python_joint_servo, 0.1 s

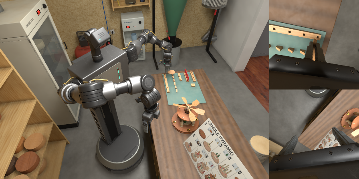R joints 124 4 -110 89 -73 34 160, 520 -44 421, 0 0 -100, -26 97 0, 110. L joints 102 118 -131 87 -60 -5 103, 87 722 74, 0 1 -100, -68 73 1, 9. Torso joints 836. Base. Camera 867 -446 1219, -53 47 -71, 72 69 -8
right.servo_j([2.162, 0.062, -1.927, 1.551, -1.269, 0.597, 2.785])
right.gripper.move(0.110)
left.servo_j([1.783, 2.058, -2.280, 1.522, -1.047, -0.083, 1.803])
left.gripper.move(0.009)
torso.move(0.836)
base.move(0.000, 0.000, 0.000)

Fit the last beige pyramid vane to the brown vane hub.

right.servo_j([2.162, 0.061, -1.928, 1.547, -1.270, 0.598, 2.782])
left.servo_j([1.741, 2.029, -2.186, 1.689, -1.124, -0.133, 1.869])
left.gripper.move(0.000)
